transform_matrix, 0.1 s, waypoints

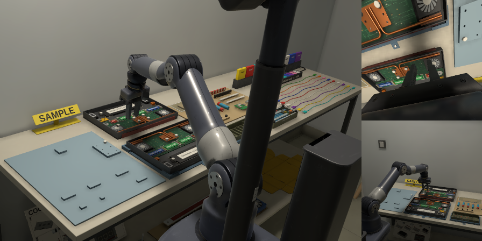R 707 -206 94, 14 -4 -99, -1 100 -4, 30. Base. Camera -409 768 809, 59 -67 -44, -71 -70 10
matrix: -0.990 -0.007 0.139 0.707 -0.013 0.999 -0.042 -0.206 -0.138 -0.043 -0.989 0.094; gripper: 0.030
base: 0.000 0.000 0.000

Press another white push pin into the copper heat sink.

matrix: -0.980 -0.004 0.201 0.752 -0.014 0.999 -0.051 -0.182 -0.201 -0.053 -0.978 0.092
base: 0.000 0.000 0.001
